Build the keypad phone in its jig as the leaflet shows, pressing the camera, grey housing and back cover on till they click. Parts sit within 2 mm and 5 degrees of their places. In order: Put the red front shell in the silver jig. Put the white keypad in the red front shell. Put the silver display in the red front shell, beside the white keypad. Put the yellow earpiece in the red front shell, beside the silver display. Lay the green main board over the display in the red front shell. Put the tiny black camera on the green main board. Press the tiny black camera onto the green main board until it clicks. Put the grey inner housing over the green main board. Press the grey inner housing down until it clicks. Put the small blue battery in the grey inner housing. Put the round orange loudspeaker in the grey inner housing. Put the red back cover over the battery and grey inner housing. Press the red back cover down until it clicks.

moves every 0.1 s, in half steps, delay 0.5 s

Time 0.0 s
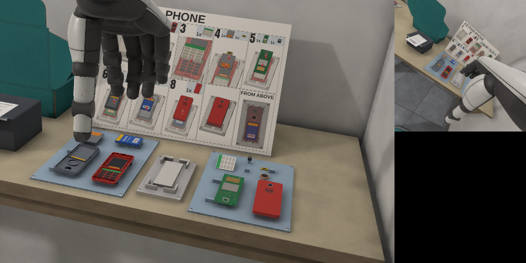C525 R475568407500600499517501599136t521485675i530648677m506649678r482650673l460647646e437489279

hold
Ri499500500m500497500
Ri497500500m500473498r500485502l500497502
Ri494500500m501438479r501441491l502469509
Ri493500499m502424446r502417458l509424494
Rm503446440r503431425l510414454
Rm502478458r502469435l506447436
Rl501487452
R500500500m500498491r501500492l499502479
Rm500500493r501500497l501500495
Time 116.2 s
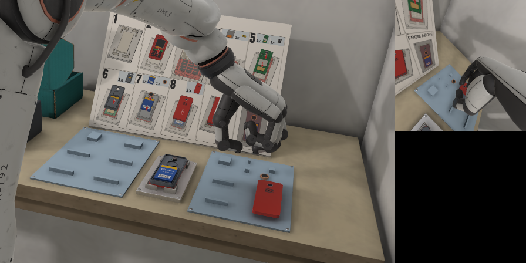C525 R538610458500600498600500508007t524546654i525587656m509562605r486557593l470556584e465519359

R500502500
hold
hold
hold
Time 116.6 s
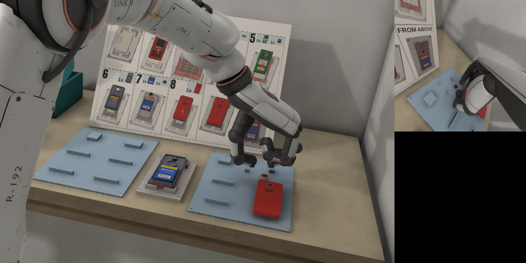C525 R544617459501600498600499510008t524545654i525588657m509562605r486557594l470555585e467521363

hold
R505508502
R512518503502500499500
R512522503
R509520500502500499500
R504512500
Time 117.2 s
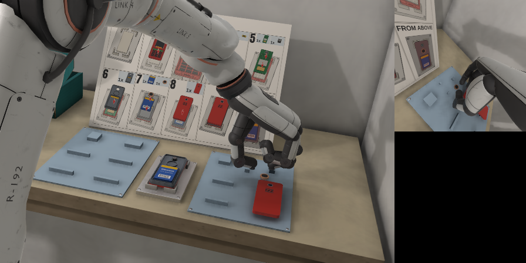C525 R544618459501600499600499510008t524545654i525588657m509562605r486557594l470555585e468521363

R502506499
hold
hold
hold
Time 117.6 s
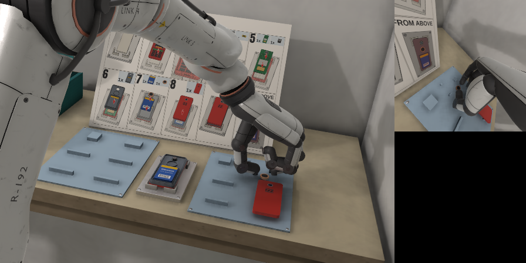C525 R546622460501600499600499510008t524545654i525588657m509562605r486557594l470555585e469522364

Rt500506500i500495500
hold
Ri500495500
Rt500502500i501495500
Rt500497500i500499500
Rt500500499i500498499m500500499r500500498l500500498
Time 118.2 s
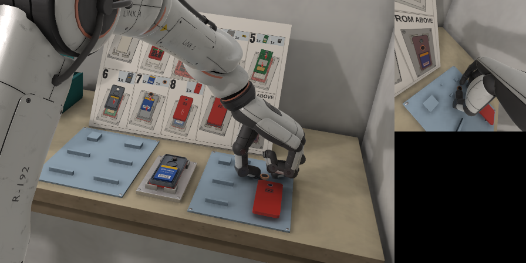C525 R547623460502600500600498510008t524546654i525588657m509562605r486557594l470555585e469523365

Rm500500496r500500496l501500496
Rt500503499i500497499m500499495r500500496
R499496498m500500495r500500496l501501496
R499488498m500500495r500500496l501501496
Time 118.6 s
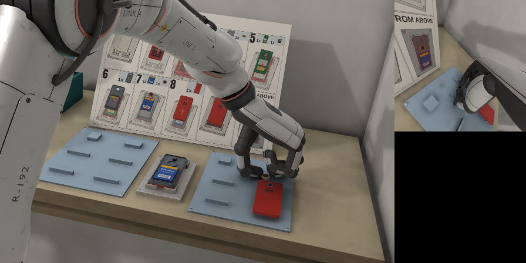C525 R547623460502600500599498510000t524550655i526583657m509561605r486557594l470555585e469523365

R499484498t501503499m500500496r500500496
R499482498i501497499m500501496r500501497l500501497
R499486498r499501497
R499488498
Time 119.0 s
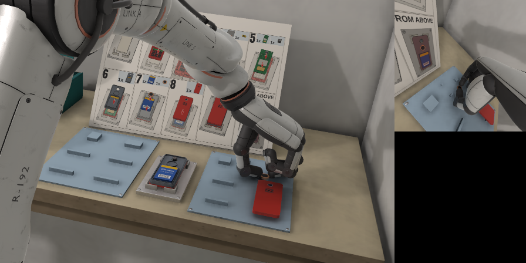C525 R547623460502600500599498510000t524550654i526582656m509561601r486557590l470556581e469523365

Ri500498499r499501499
Rm500500501r500501500l500500501
Rr500501501
hold
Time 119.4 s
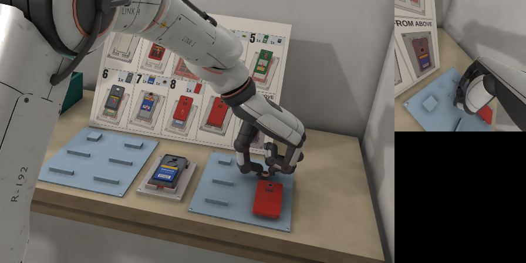C525 R547620460502600500600498510001t525550654i526582657m509562595r486558586l470557577e469522364

hold
R495486498
R486470498
R467452496500504500500
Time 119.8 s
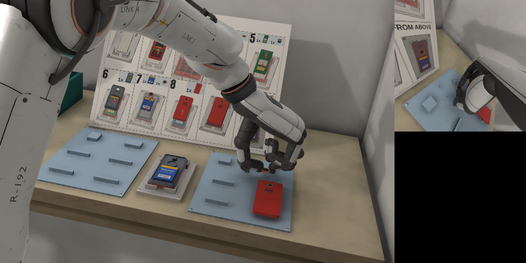C525 R547620460502600500600498510001t525550654i526582657m509562595r486558585l469558577e469522364

R448444494498508501500
R426452494496514500500
R410472493494518501500
R401490493495520503500
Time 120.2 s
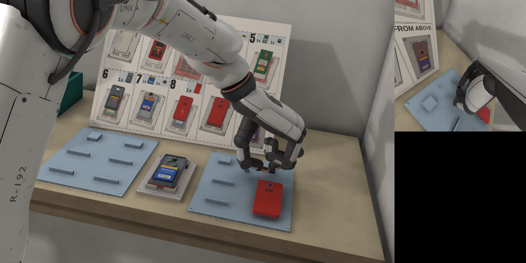C525 R545617460502600500599498510001t525550654i526582657m509562596r486559585l469558577e468521363

R401498493495520503500
R401506493495520503500i501497498
R408512494493518504500t500503499i501496498r500500499
R421524494495514503500m500500499l501500499
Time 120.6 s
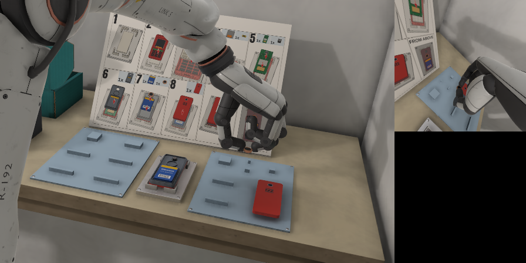C525 R530607459502600498600498500001t525550654i526582657m509562596r486559585l469558577e462519360

R439536494496510502500r500501499
R462536494r500501499
R479526497497502504500
R490514498
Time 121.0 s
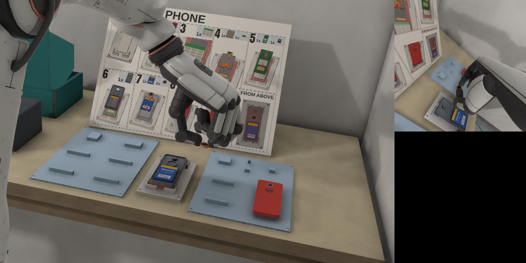C525 R510608457501600495599498486001t525550654i526582657m509562596r486559585l469558577e457519362

R496506497t500503499i500498499
Rm500500501r500500501l501500501
hold
hold
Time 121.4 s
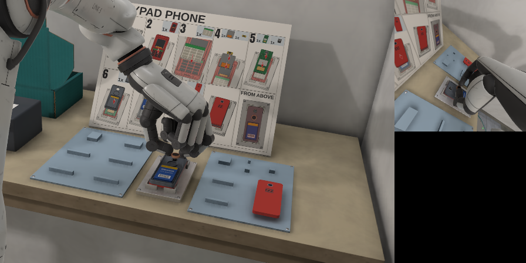C525 R500615457501600493598498481001t525550655i526581657m509562595r486559584l469558576e454520364

hold
hold
R499504498504500498500
R499508498508502498500
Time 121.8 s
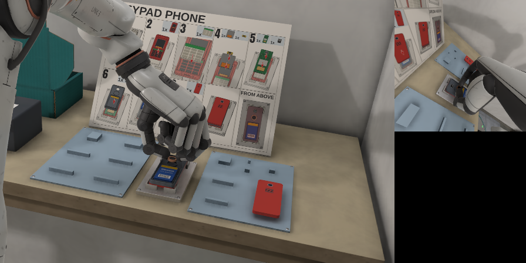C525 R499616457500600492598499481001t525550655i526582657m509562595r486559585l470558577e455520365

R499508498
R501504497
R502502499
hold
hold
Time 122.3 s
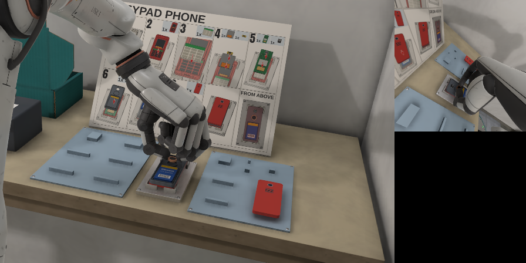C525 R499616457500600493598498481001t524550655i526582657m509562595r486559585l470558577e454520364

hold
Rt500501499i500499499
Rt499500500i500499500
Rt500499500i500501500
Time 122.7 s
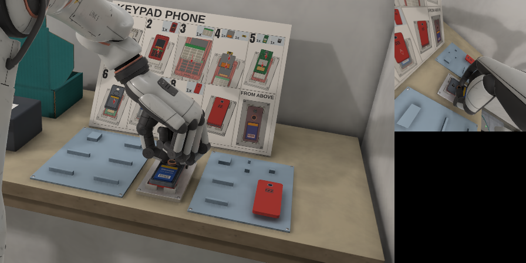C525 R499618457501600496598499480001t524550655i526582657m509562595r486559585l470558577e454520364

Rt500498500i500502500
Rt501497500i500503500
Rt500495500i499505500m500500502r500499502l500499502
R499498498t500497500m500500503r500500503
Rm500500506r500500503l500499502
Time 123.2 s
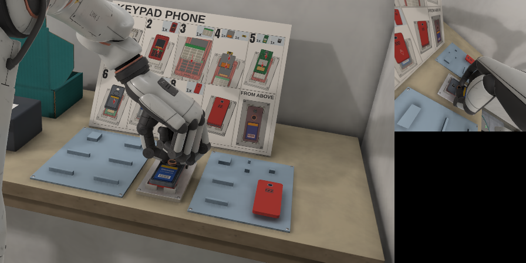C525 R499618457501600496598499480001t524550655i526582657m509562595r486559585l470558577e454520364

Rm500500503r500500503l500500502
Rm500500503l500500502
R499494498r500499502l501500502
R498484496
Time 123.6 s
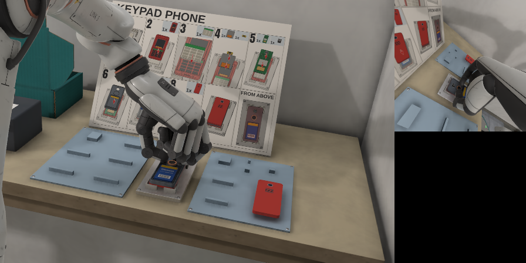C525 R499618457501600496598499480007t524546655i525586657m509562597r486558586l470557578e454520364

R494478496m500500502r500499502l501499502
R486480498m500500503r500499502
R486486498r500500502l500499502
R490492498
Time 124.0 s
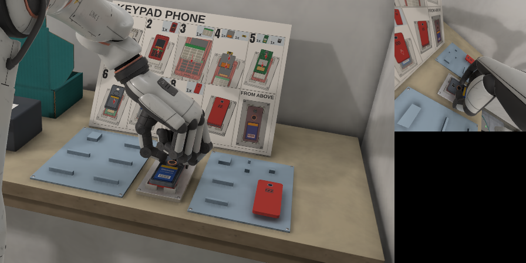C525 R499618457501600496598499480009t524545655i525588657m509562601r486558590l469556581e454520364

R495496498m499500501r499500501l500500501
hold
hold
hold
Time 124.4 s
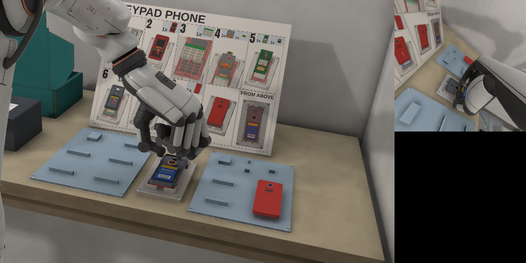C525 R498614457501600496598499480009t524545655i525588657m509562603r486557592l470555583e454519362

R512486492t500495500i499506500
R527476487t499489501i498511500
R554470474t498487502i498513501
R577474462502500499500
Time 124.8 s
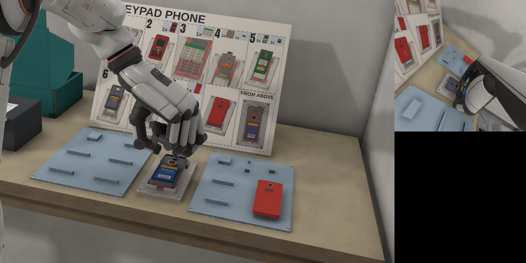C525 R496613457501600496598499480009t524545655i525588657m509561605r486557593l470555584e453519362

R594484456
R601492453502500499500
R601498453
R598500454
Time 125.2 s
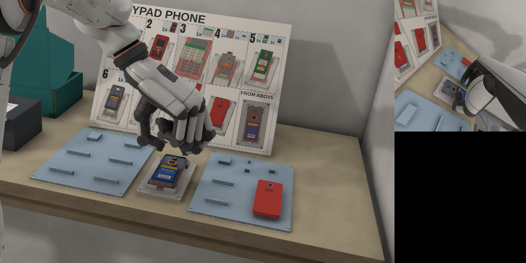C525 R502609454501600496598499480024t523535656i523598657m508562605r486557593l469555584e455518359

R589514459503502496500
R575526463
R550530475
R529526486
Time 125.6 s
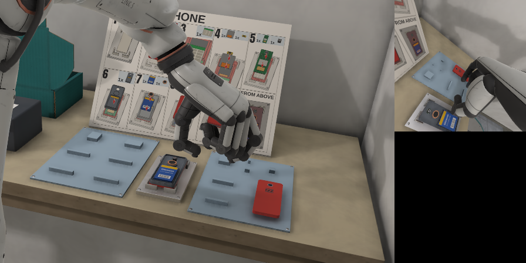C525 R521607446500600497598500481030t522531657i523602658m508562605r486557593l469555584e458516354

R513518494
R505510497
hold
hold
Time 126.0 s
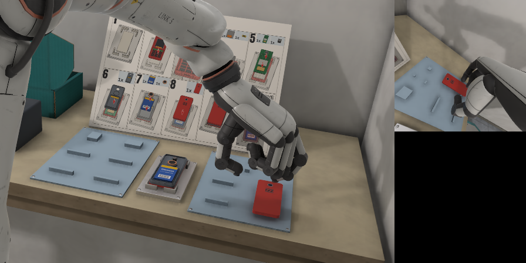C525 R539611438500600499598500480030t522531657i523602658m508562605r486557593l469555584e462516351

R499498498
hold
hold
R506508499
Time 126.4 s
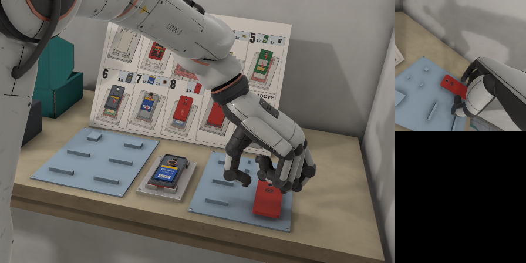C525 R542615437501600498598499480030t522531657i523602658m508562605r486557593l469555584e463516352

R513518500502498499500
R515522499
R510520497502500499500
R504514498
R499506498
R499502498
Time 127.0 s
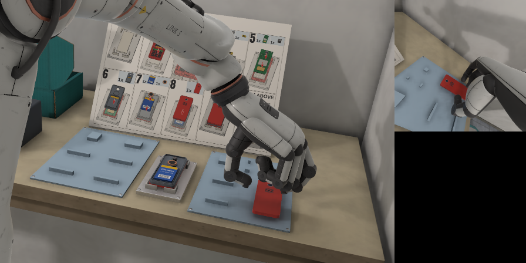C525 R543616437501600498598499480030t522531657i523602658m508562605r486557593l469555584e464517353

hold
hold
hold
Rt502505498i501495499
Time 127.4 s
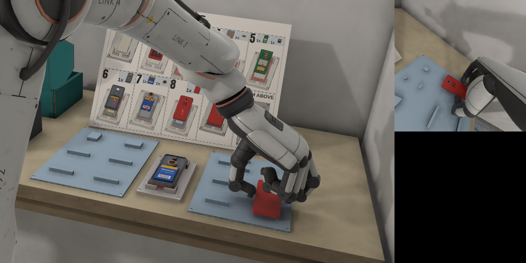C525 R545620437501600499598498480030t522531657i523602658m508562605r486557593l469555584e465517354

hold
hold
Rt500504499i500495499
Rt499501499i500498499
Rt500503499i501497499m500500497r500501497l501501497
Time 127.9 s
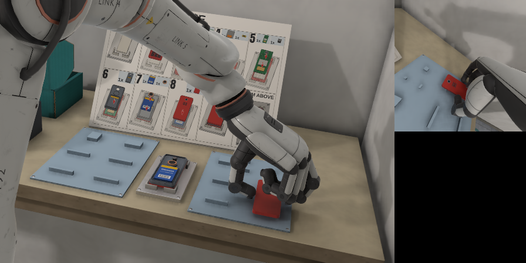C525 R545621437502600499598498480028t523532656i523601658m508562605r486557593l469555584e465517354

R499494498t500503499i500498499m501500495r500500496l501501496
R499488498r500500496
R500484500t500499501i499501501m500500503r500500503l500499503
R500488500t500500501i500499500m500500503r500500503l500499503
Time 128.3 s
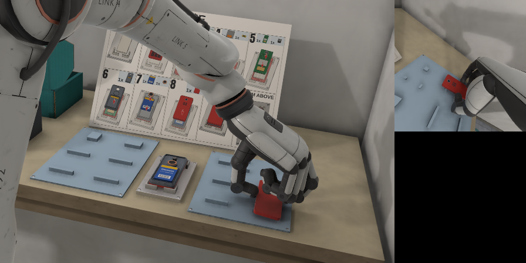C525 R545621437502600499598498480020t524537654i524595656m508562605r486557593l469555584e465517354

R499494498i500499501m500500504r500500504l500500503
Rt500502500i500498500m500500501r500500501
Rt501500500i500500501m500500502r500500501
Rt500501500
